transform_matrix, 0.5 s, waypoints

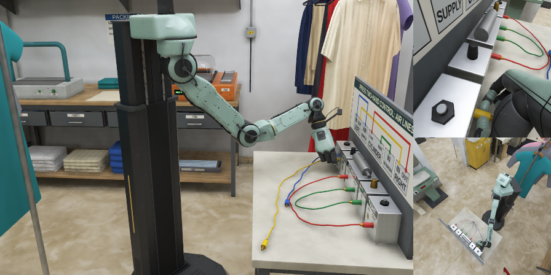R 471 541 35, 19 40 -90, 48 -83 -26, 1, tips 20 41 128, 25 68 131, 8 54 76, -14 52 67. Base. Camera 1097 -962 707, -64 69 -34, 74 67 -2
matrix: 0.854 0.483 0.193 0.471 0.382 -0.835 0.397 0.541 0.353 -0.265 -0.897 0.035; gripper: 0.001; thumb: 0.020 0.041 0.128; index: 0.025 0.068 0.131; middle: 0.008 0.054 0.076; ring: -0.014 0.052 0.067
base: 0.000 0.000 0.000

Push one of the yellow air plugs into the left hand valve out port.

matrix: 0.854 0.484 0.191 0.468 0.384 -0.834 0.397 0.538 0.351 -0.266 -0.898 0.034; gripper: 0.000; thumb: 0.027 0.058 0.119; index: 0.027 0.052 0.121; middle: 0.008 0.053 0.076; ring: -0.014 0.051 0.067
